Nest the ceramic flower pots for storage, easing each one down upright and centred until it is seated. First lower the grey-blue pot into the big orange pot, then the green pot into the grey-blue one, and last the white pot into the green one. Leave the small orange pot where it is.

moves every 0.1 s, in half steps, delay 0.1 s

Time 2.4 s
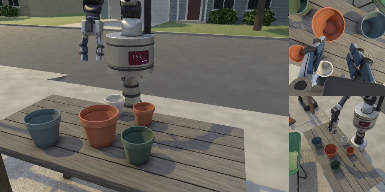C523 R439559497494596473403500523059e463452580

R386504463492518503500
R384504463491518505500
R384504463491518505500
R384504465491520505500
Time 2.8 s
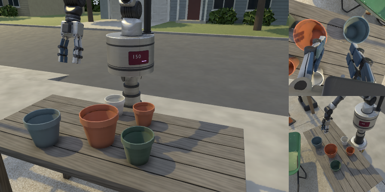C523 R416560489489594468406500535059e453459577

R390504466491518505500
R394504466493518505500
R411502471493514505500
R434502480495512503500
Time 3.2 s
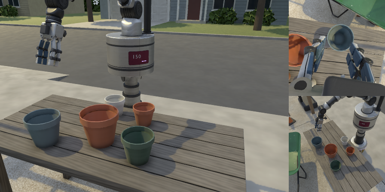C523 R393561482482592466412500547059e442474572

R463500489
R487500494
R498500498498500502500
hold
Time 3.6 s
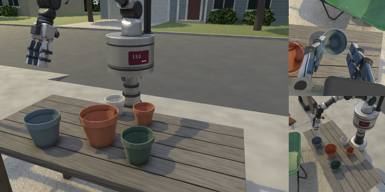C523 R388561480480592465413500549059e440478571

hold
hold
R500506500e500508500
R500516500e500518500
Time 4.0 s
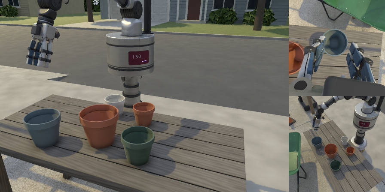C523 R388561480480591464413500549059e440478571

R500530500e500532500
R500542500e500542498
R500552500e500550498
R500560500e498554498
